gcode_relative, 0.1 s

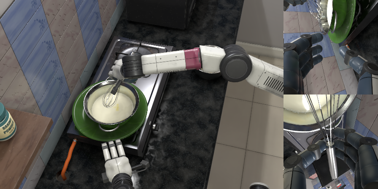R 818 -252 255, 40 -45 -80, 89 -3 46, 13, tips 0 -17 144, 23 14 147, 0 14 147, -23 14 147. L 745 60 238, 50 -78 -37, -21 31 -93, 30, tips 0 25 145, 23 -23 147, 0 -23 146, -23 -22 146. Camera 438 593 1309, 21 -58 -79, -96 -29 -4

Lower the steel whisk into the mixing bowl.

T1 G91 G1 X1.1 Y2.9 Z-9.0 A-0.5 B-0.5 C-0.5 S0.0
T2 G91 G1 X0.0 Y0.0 Z0.0 A0.0 B0.0 C0.0 S30.3
